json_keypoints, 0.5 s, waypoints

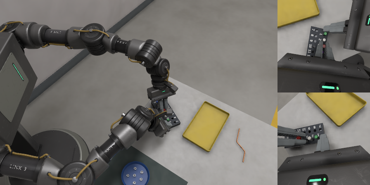R 749 -49 836, 61 29 -74, 43 -90 0, 0. L 729 8 863, 18 -43 -89, -92 -39 0, 8. Camera 615 -514 1663, 0 61 -79, 100 0 1
{"right": {"points": [675.5, -83.9, 923.9, 744.6, -40.1, 835.6, 753.1, -58.2, 835.5]}, "left": {"points": [708.0, 59.2, 969.0, 716.3, 2.4, 862.7, 742.4, 13.6, 862.5]}}

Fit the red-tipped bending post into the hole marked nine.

{"right": {"points": [677.0, -83.6, 917.8, 744.9, -40.0, 828.4, 753.7, -58.5, 828.4]}, "left": {"points": [721.2, 60.8, 969.6, 736.6, 6.6, 863.1, 754.5, 15.6, 863.1]}}
